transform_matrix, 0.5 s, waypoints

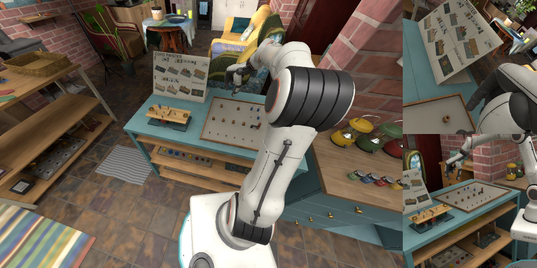R 705 -96 179, 5 3 -100, 93 37 6, 24, tips 21 35 176, 22 98 178, 9 62 105, -14 57 93, -30 55 84. Base. Head -6 51. Camera 17 148 645, 62 -6 -78, -10 -100 0
matrix: -0.374 0.926 0.054 0.705 0.927 0.372 0.034 -0.096 0.011 0.063 -0.998 0.179; gripper: 0.024; thumb: 0.021 0.035 0.176; index: 0.022 0.098 0.178; middle: 0.009 0.062 0.105; ring: -0.014 0.057 0.093; little: -0.030 0.055 0.084
base: 0.000 0.000 0.000
head: -0.100 0.896

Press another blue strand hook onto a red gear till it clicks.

matrix: -0.098 0.994 0.052 0.704 0.995 0.098 0.005 -0.238 0.000 0.052 -0.999 0.168; thumb: 0.021 0.034 0.176; index: 0.021 0.098 0.178; middle: 0.009 0.062 0.104
head: -0.101 0.895
